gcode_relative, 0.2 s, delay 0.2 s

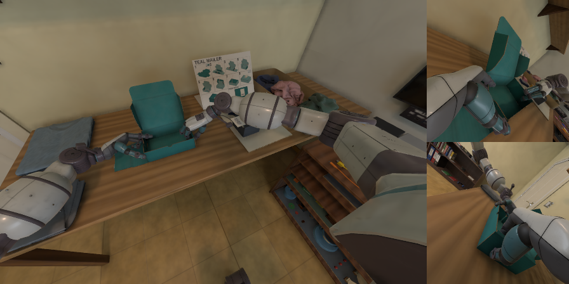R 725 -134 43, 19 31 -93, 2 95 32, 12, tips 22 32 154, 26 62 150, 8 67 90. L 744 82 63, -37 -86 -34, -92 38 5, 73, tips 21 2 154, 23 -129 153, 9 -54 93. Base. Camera 215 -32 591, 60 -27 -75, -42 -91 0

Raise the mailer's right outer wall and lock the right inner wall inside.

T1 G91 G1 X0.1 Y0.0 Z0.3 A0.4 B0.0 C0.1 S0.1
T2 G91 G1 X0.0 Y0.0 Z0.0 A0.0 B0.0 C0.0 S78.2
T2 M100 (thumb) 1.4 4.7 -1.1
T2 M100 (index) -1.4 -0.5 -1.2
